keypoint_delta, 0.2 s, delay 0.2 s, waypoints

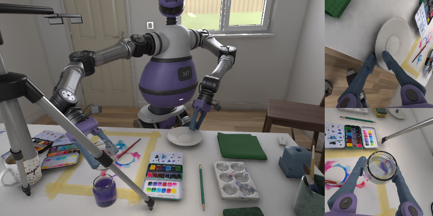R -182 362 468, 63 66 -41, -47 -10 -88, 63. L 129 446 764, -39 82 -43, -55 -57 -61, 18. Camera 1211, -1 41 91, 100 3 0

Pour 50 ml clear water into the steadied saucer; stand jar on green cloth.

R572505532484513551550500553 L498500499513513512493492491
